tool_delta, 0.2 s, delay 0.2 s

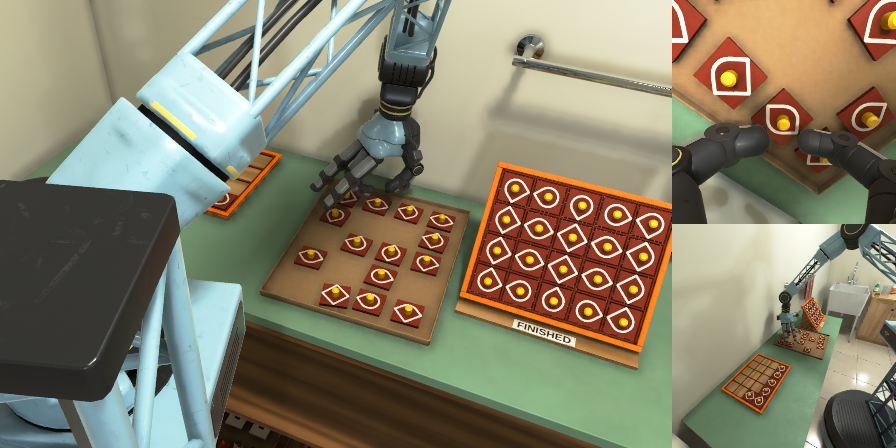R 114 728 971, -7 100 -3, -93 -8 -36, 22, tips 0 -24 158, 30 124 157, 0 22 160, -30 124 157. Camera 772, 2 64 77, 100 -4 0

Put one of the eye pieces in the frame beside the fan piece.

R497500518500500500490t500505500i500500500m500495500r500500500
